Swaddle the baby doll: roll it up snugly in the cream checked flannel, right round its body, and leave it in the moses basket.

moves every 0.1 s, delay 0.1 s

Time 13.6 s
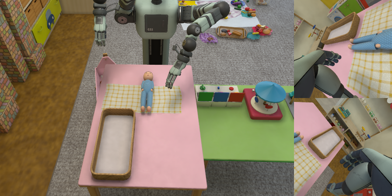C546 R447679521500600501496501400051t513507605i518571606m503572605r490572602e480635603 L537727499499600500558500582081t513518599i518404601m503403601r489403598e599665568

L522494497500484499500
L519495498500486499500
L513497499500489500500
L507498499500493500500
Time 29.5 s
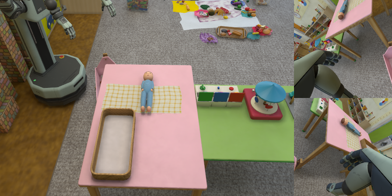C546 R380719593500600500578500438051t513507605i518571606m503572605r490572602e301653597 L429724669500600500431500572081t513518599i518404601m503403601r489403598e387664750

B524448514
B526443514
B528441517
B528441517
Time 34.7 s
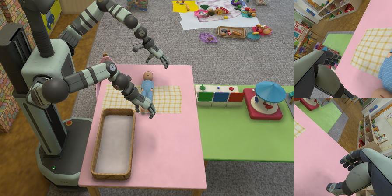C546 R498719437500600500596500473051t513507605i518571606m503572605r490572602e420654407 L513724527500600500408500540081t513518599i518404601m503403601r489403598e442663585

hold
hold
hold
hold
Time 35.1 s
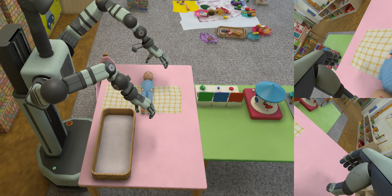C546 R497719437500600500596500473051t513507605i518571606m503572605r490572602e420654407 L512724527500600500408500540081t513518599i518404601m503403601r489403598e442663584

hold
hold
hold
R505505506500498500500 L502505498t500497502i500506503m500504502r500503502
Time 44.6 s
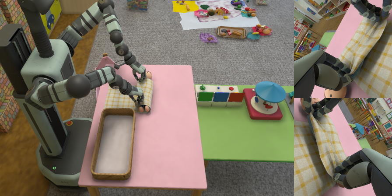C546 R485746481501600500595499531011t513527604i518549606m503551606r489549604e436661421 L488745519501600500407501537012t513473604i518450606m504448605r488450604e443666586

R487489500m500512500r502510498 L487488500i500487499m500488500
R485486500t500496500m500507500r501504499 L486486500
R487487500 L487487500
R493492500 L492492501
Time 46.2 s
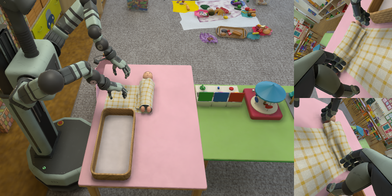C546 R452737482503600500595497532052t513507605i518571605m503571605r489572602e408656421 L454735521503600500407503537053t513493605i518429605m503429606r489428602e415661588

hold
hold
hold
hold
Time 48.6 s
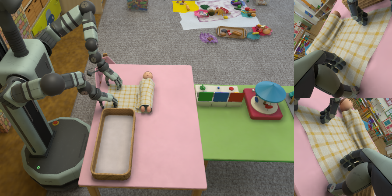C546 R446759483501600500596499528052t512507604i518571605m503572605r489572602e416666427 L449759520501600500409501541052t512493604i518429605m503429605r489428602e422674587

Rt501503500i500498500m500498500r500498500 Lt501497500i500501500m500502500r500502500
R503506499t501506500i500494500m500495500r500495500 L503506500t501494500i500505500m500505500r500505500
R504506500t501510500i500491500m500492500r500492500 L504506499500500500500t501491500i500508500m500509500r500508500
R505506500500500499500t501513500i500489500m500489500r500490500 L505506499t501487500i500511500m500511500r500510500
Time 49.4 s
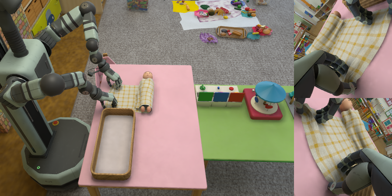C546 R448759484501600500596499528030t512511605i518553605m503554605r489554603e416667427 L451759520501600500409501541025t512483605i518445606m503447605r489446602e422675586

R506507500t500513500i500495500m500495500r500496499 L505507499t501488500i500507500m500504500r500505500
R506507500500500499500t501514499 L505507499t501494499i500505499r500504500
R507507500t501517499 L506507499t502482495i499512496m500507498r500508500
R507507500t501513497i500495498m500498499r500496500e499498502 L506507499t504471488i499518492m500511496r500509500
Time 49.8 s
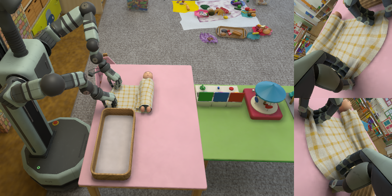C546 R449759484501600501596499528021t512515605i518549606m504549605r489550602e416667427 L452758519502600500409502541014t512477605i518451605m503451605r489451602e423675586

R506508500t502524493i499489496m500494498r500493500 L506506499t504471487i499517492m500511495
R506507500t504532487i499483493m500491496r500492500 L505505499t503479490i499513494m501507497
R505506500t504529488i499485494m500491497 L505505499t502482492i497511496m501504499
R505505501t503521490 L504505499t503485494r500502500
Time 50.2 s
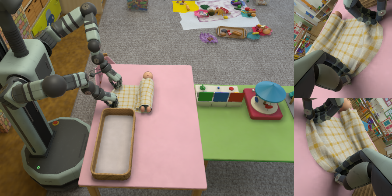C546 R451759484502600501596498527000t512531602i515542603m503543603r489543602e417668427 L454759518502600499409502541000t512467602i516457604m504459602r489459603e423675585

R505505500t504521491 L504505499t503488496i502510497m500503500r500502500
R504505500t503518493i501489495r500498500 Lt502491497i502508498m500502500r500503500
Rt503512496i501492497m501498500r500497500 Lt501494499i501506499
Rt502508498i502493499m501499501 Lt501496499i499504499m500501500
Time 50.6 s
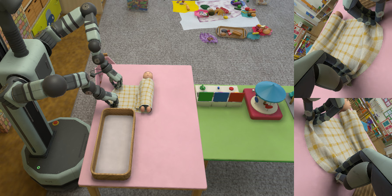C546 R452759485502600501596497527000t511532602i515542604m503541603r489540602e417668427 L455759518502600499409502541000t512469603i518459605m504459604r489462603e423675585

Rt502505499i502495499m500500501 Lt501497500i499502500m500500501
Rt502504500i501496500 Lt501498500
Rm500499500
R501505500t501506499i499496499 L502505501t502494498i500505498m500502499
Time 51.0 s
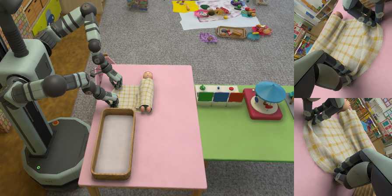C546 R452759485503600501596497527000t512531603i518541605m503542604r489538602e417668427 L455759518502600499409502541000t512470604i517458605m504459605r489462603e423675585

R502503499 L502503501t502493498m500503499
R505496499m500498499 L505497500
R509489499t502507498i500495498m500497499 L509489500500500501500
R512482499500500501500 L513481500
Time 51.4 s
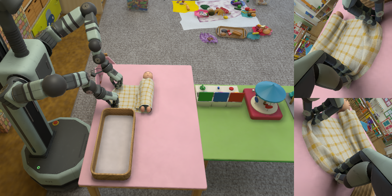C546 R453757484502600501596498527000t512531604i517541605m504541605r489538602e416668427 L456757518502600500409502541000t512469604i518459605m504460605r489462603e423675585

R514478498 L514478500
R514479498i499495498 L513481500
R512484499t501508498m500497499 L511485500500500501500
R507492500500500501500 L508492500
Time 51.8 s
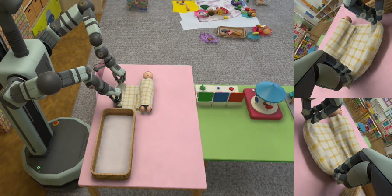C546 R459747484501600500596499528000t512531604i518540605m504541605r489538602e413663425 L461747519501600500409501541000t512469604i518459605m504460605r489462603e420669585

L504498499
R502501500
hold
hold
hold
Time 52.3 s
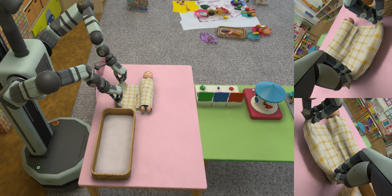C546 R459746484501600500596499528000t511531604i517540605m503540605r489538602e412662426 L462746518501600500409501541000t512469604i518459605m504460605r489462603e420669585

R502503500 L502503500
R504503500 L504504500
R504503500
hold
hold
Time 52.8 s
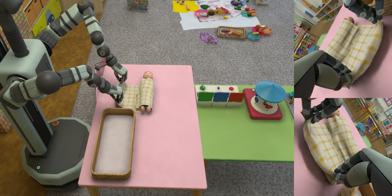C546 R460747484501600500596499527000t511531604i517540605m503540605r489538602e413663426 L462747519501600500409501541000t512469604i518459605m504460605r489462603e420669585

R507494500 L506495499
R513486500 L512487499
R520477499 L519479499
R527472499e491487500 L524475498
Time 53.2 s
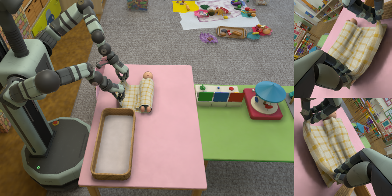C546 R465741483501600500596499527000t511531604i517540605m503540605r489538602e411660426 L467741518501600500409501541000t512469604i518459605m504460605r489462603e419667584

R533472499e493490503 L530474498
R538476499e496492507 L535476498
R542481498e500495511 L538481498
R543487499e504499514 L540486498
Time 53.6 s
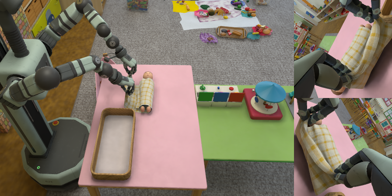C546 R478730483501600500596499528000t511531604i517540605m503540605r489538602e412660429 L478731518501600500409501541000t512469604i518459605m504460605r489462603e419665581

R546493499e507503517 L542492498
R548499498e510508520 L544497498
R548507498e512513521 L545504499
R547514498e513519522 L544510499
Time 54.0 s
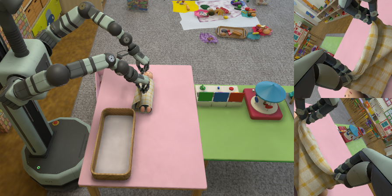C546 R497728482500600500596500528000t511531604i517540605m503540605r489538602e418665438 L496728517500600500409500541000t512469604i518459605m504460605r489462603e424667571

R545522498500501499500 L542517499
R541528498 L539524499
R532532498 L534529499
R524534498 L527532499
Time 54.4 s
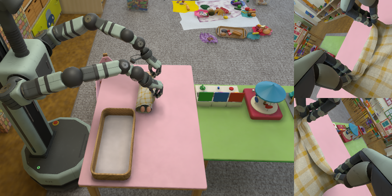C546 R514739482500600500596500528000t511531604i517540605m503540605r489538602e426685455 L513738516500600500409500542000t512469604i518459605m504460605r489462603e432680555

R515532498 L517531500
R507530499 L509528500
R504526499 L506524500
R504521499 L504520500
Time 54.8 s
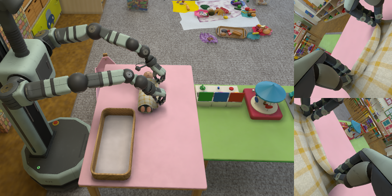C546 R515750482501600500596499528000t511531604i517540605m503540605r489538602e428692456 L516748516501600500409501541000t512469604i518459605m504460605r489462603e434687552

R505514500 L504513500
R505506500
hold
hold
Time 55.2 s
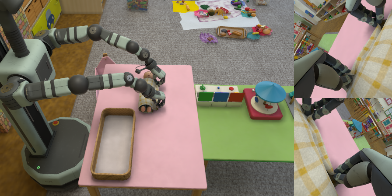C546 R515754482501600500596499528000t511531604i517540605m503540605r489538602e428694455 L516752516501600499409501541000t512469604i518459605m504460605r489462603e434690553

hold
hold
R510502500m500498499 L508502500m500501499r500499500
R513501500t501497501i501508502m499510503r498512504 L512501499t500505502i500492502m499489503r498487503
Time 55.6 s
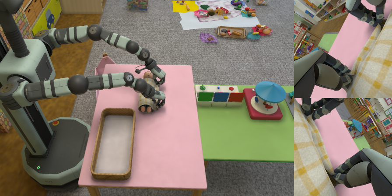C546 R515754481501600500596499527000t511531604i517540605m503540605r489538602e428694455 L516752516501600499409501541000t512469604i518459605m504460605r489462603e434690553

R515501500500501500500t501475503i501532504m499533504r497533505 L513500499t500527503i501468503m499466504r497465504
R516498500t501460500i500543502m500542502r500547501 L513498499t500541499i500453498m500457501r499452500
R515489500500500499500t501463498i500542498m501538498r502538497 L514488499t500538497i499462497m501461497r500463497
R520465493502502496500i499525495m501522496r503520496e498470491 L514479500500499499500i499477494m501477495r503480496
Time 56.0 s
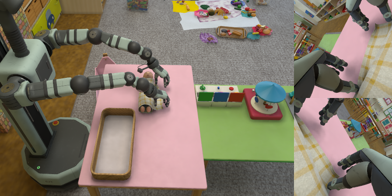C546 R518752481502600500596498527056t512504607i518571608m502574609r487575607e428699460 L520750516501600499409501541060t512497606i519424608m503425609r487424606e434693548

R511466501502500500500m501511497r502509497e497465492 L512469502t500510497r502489496
R506471504501500502500e496469497 L508466506500498500500i500495498
R481522522495498512500e496481507 L496479514500497502500m500498499
R492496507498508504500e495465493 L485493521501496502500m500499500e491460555
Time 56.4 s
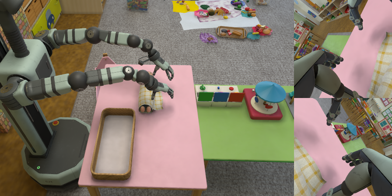C546 R515744484497600499596503527080t513490603i517585605m504590605r490589602e427693462 L520736519501600500408501538081t512513602i518412605m504409604r489408601e433685549

R498475497501515496500e493452476 L478498523500497501500
R483479498501516497500 L471497525500496500500
R464502508499515501500 L466501528500495501500
R468504507499513500500 L472503524500496501500
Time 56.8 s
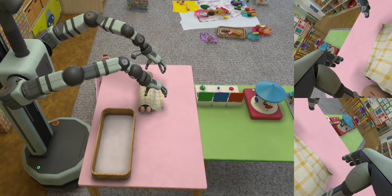C546 R508737484500600501600500508080t513489603i517585605m504590605r490589602e425681456 L509735530501600500406501533081t512513602i518412605m504408604r489408601e430677567

R478505505500509500500 L481504517500498501500
R490506502500505501500 L491504508
hold
hold
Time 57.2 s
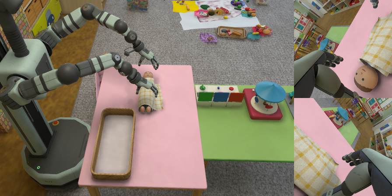C546 R499738486501600500600499496080t513489603i517585605m504590605r490589602e423674450 L501735536501600500405501531081t512513602i518412604m504408604r489408601e425674580

L503502499501499501500
R502502500
hold
hold
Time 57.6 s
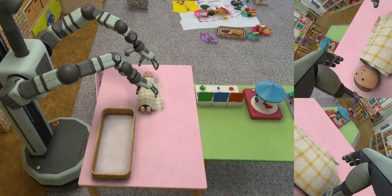C546 R499738486500600500600500496080t513489603i517586605m504590605r490589602e423674451 L501735536500600500405500530081t512513602i518411604m504408604r489408601e425674580

hold
hold
L503501499
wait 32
R503509499 L502509499
R503517499 L502516499
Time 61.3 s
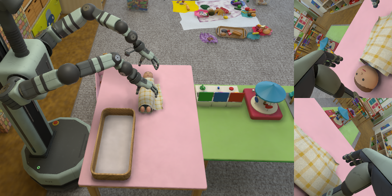C546 R499738486500600500600500496080t513489603i517588605m504590605r490589602e423675450 L501735536500600500405500530081t512513602i518410604m504408604r489408601e425674579

R503524499 L503523498
R503527499 L503527498
R502529498 L503529498500501500500
R502528498500501500500 L503528498
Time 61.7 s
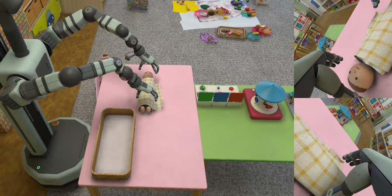C546 R499747486500600500600500496080t513489603i517588605m504590605r490589602e424678450 L501744536500600500405500530081t512513602i518410604m504408604r489408601e426678580

R503524499 L502524499e498507511
R503518500 L502518499
R502511499 L502510499
hold
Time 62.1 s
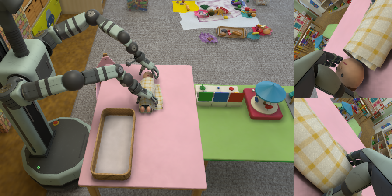C546 R499756485500600500600500495080t513489603i517588605m504590605r490589602e426683450 L501753535500600500405500531081t512513602i518410604m504408604r489408601e428683580

hold
hold
R503502500 L503502500
hold
Rt500507502i500499501m500498500r500499500 Lt500498501i500502501m500502501r500502501
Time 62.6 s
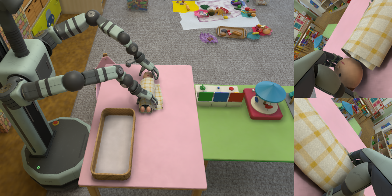C546 R499757485501600500600499495080t513489603i517588605m504590605r490589602e426683450 L501754535501600500405500531081t512513602i518410604m504408604r489408601e428683580

Rt500510502i500495501m500495500r500496500 Lt500495502i500505501m500505501r500505501
Lm500506501
Rt500506500i500495500m500495500r500496500 Lt500495501i500505500m500505500r500504500
Rt500504500i500496500m500495500r500496500 Lt500497501i500506500m500505500r500505500
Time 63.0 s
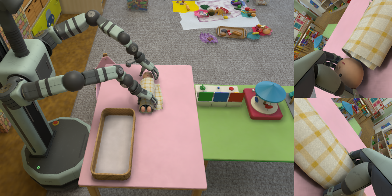C546 R499757485500600499600499495075t513497605i517583606m504586605r490586602e426683450 L501754535500600500405500531081t512510604i517415605m504412605r489412602e428683580

Rt500504500m500495500r500496500 Li500506500m500505500r500505500
Rt500505500i500496500m500495500r500496500 Lt500496500i500506500m500505500r500506500
Rt500505500m500495500r500496500 Lt500494500i500506500m500505500r500506500
Rt500505500i500496500m500495500r500496500 Li500506500m500505500r500506500
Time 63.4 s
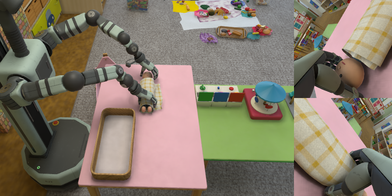C546 R499757485500600499600500496064t513502605i517579606m504580605r490581602e426683450 L501754535500600500405500531071t513505605i517423605m504419605r489418602e428683580

Rt500505500i500496500m500495500r500496500 Lt500496500i500506500m500505500r500506500
Rt500502500i500495500m500495500r500496500 Lt500495500i500506500m500505500r500506500
Rt500501500i500495500m500495500r500496500 Lt500495500i500506500m500505500r500506500
Rt500501500i500495500m500495500r500496500 Lt500495500i500505500m500505500r500505500
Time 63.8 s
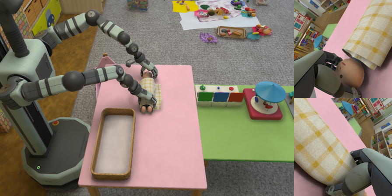C546 R499757485500600499600500495061t513502604i517577605m504575605r490577602e426683450 L501754535500600500405500531061t512500604i517429605m504424605r489425602e428683580

Ri500494500m500495500r500496500 Lt500501500i500501500m500505500r500505500
Ri500494500m500495500r500495500 Lm500505500r500505500
Ri500494500m500495500 Lm500505500r500505500
Rm500495500r500495500 Lm500505500r500505500
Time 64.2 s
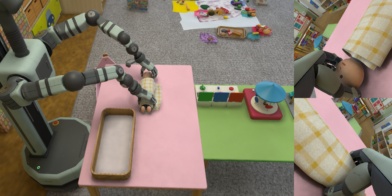C546 R499757485500600500600500495060t513499604i517574605m504571605r490573602e426683450 L501754535501600500405500531057t512500604i517430605m504431605r489432602e428683580

Rt500503501i500499501m500495500 Lm500505500r500505500
Rm500495500r500495500 Lt500499500m499500500r500503500
Rt500503500m500494499 Lt501493501i500503500m500501500
Rt500503501i500501500r500495500 Lt501487501i500506500m500502499
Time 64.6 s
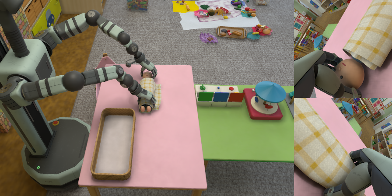C546 R499757485500600500600500496061t513497604i517573606m504570606r490572602e426683450 L501754535501600500405500531056t512501604i517431605m504434606r489437602e428683580

Ri500503499m500494499 Lt501483500i500508499m500504499
Rt500508501i500500499m500498499 Lt501485500i500509499m500505499
Rt500515501i500496500m500497499 Lm500506499
R503501500t500521501i500492500m500495499r500497499 L502500499
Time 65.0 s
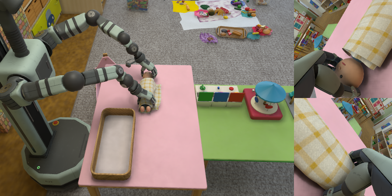C546 R499757485500600500600500496063t513495604i517574605m504568606r490570603e426683449 L501754535501600500405500531053t512497605i518431605m503433605r489437602e428683580

R503493500r500498499e496488491 L502492499
R502482500t500504501i500499500m500499500r500500499 L502482499
R502470500t500510501i500496500m500497499r500499500 L501471498
R502463500t501515501i500492500m500495499r500498500 L501463499
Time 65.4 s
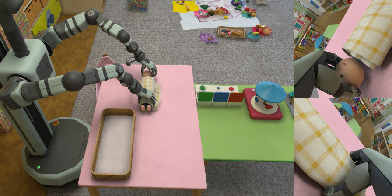C546 R499753485500600500600500496060t512499604i517573605m504570606r489572602e426682449 L502750535501600500405500531053t512497605i518431605m503433605r489437602e427681580

R502461500t501519500i500490500 L502461499
R503463500 L503462499500500501500
R503469500 L503468498
R503476500t500503501i500499501m500499500r500499500 L502476498
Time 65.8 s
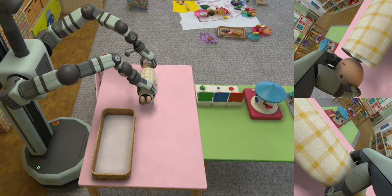C546 R499736485501600500600499496059t512500604i517573605m504570605r489573602e423673450 L501733535501600500405500531053t512497605i518431605m503433605r489437602e425673579

R503487501t501509501i500495501m500498500r500495500 L502488499
Rt501515501i500492500m500496499r500492500 L502497499
Rt501520500i500489499m500494499
Rm500495499r500498500
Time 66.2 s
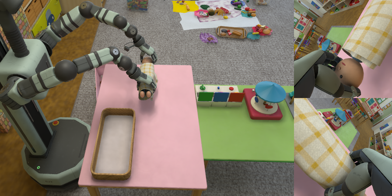C546 R499729485500600500600500496060t512499604i517573606m503570605r489572602e421670451 L501727535500600500405500530053t512497605i518431605m503433605r489437602e424670577

Rr500498500
R502501500i500491500
Rr500498500
hold
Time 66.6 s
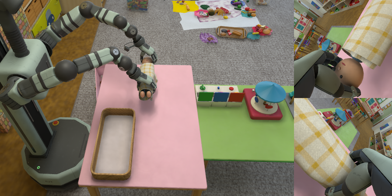C546 R499730485500600500600500496058t512500604i517573605m503570605r489572602e421670451 L501727535500600500405500531053t512497605i518431605m503433605r489437602e424670577

hold
hold
hold
Lt500487500m501505499
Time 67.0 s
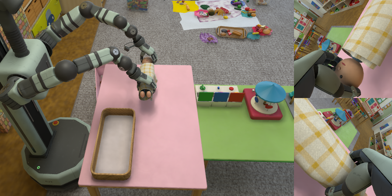C546 R499729485500600500600500496058t512501604i517573605m503570605r489573602e421670451 L501727535500600500405500531053t512497605i518431605m503433605r489437602e424670577

hold
hold
hold
hold
